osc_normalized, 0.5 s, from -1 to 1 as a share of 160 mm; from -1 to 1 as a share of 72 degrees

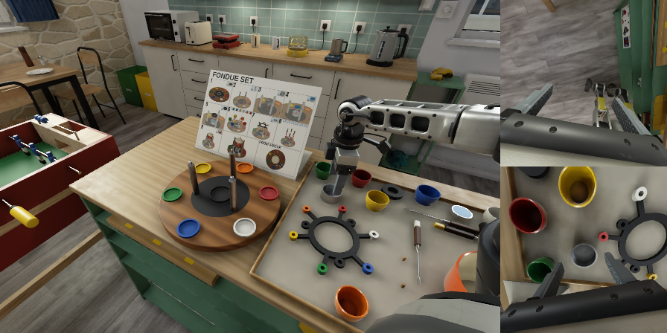R 391 -532 75, 0 0 -100, -73 68 0, 76. L 330 330 287, 0 0 -100, 0 -100 0, 110. Base. Head -34 37. Camera 112 -49 506, 66 -45 -61, -56 -83 0

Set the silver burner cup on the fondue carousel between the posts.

[-0.003, 0.001, -0.077, 0.000, 0.000, 0.000, -0.38, 0.000, 0.000, 0.000, 0.000, 0.000, 0.000, -1.00, 0.000, 0.000, 0.000, 0.000, 0.000]
